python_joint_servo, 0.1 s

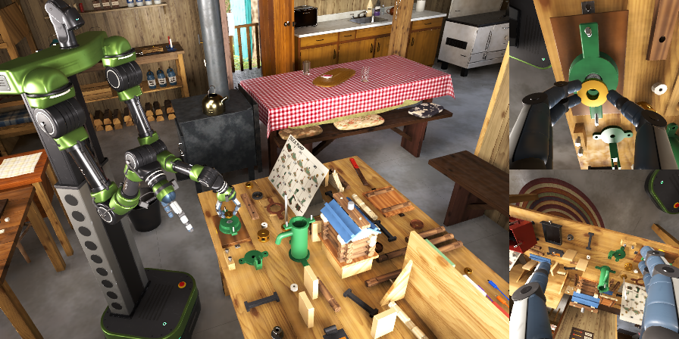R joints 17 13 134 -13 -95 -156, 522 -368 447, 29 1 -96, -69 69 -21, 126, tips 0 -75 146, 12 74 147, -12 74 147. L joints -23 6 84 -29 -62 -130, 532 78 104, 0 0 -100, 94 33 0, 35, tips 0 27 145, 12 -25 146, -12 -25 146. Torso joints 794. Base. Camera 978 -1189 1190, -20 82 -54, 98 19 -7
right.servo_j([0.296, 0.228, 2.340, -0.227, -1.654, -2.729])
right.gripper.move(0.126)
right.move_thumb(0.000, -0.075, 0.146)
right.move_index(0.012, 0.074, 0.147)
right.move_middle(-0.012, 0.074, 0.147)
left.servo_j([-0.406, 0.102, 1.466, -0.514, -1.078, -2.266])
left.gripper.move(0.035)
left.move_thumb(0.000, 0.027, 0.145)
left.move_index(0.012, -0.025, 0.146)
left.move_middle(-0.012, -0.025, 0.146)
torso.move(0.794)
base.move(0.000, 0.000, 0.000)

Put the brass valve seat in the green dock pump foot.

left.servo_j([-0.398, 0.112, 1.402, -0.515, -1.031, -2.246])
left.gripper.move(0.020)
left.move_thumb(0.000, 0.008, 0.139)
left.move_index(0.012, -0.010, 0.141)
left.move_middle(-0.012, -0.011, 0.142)
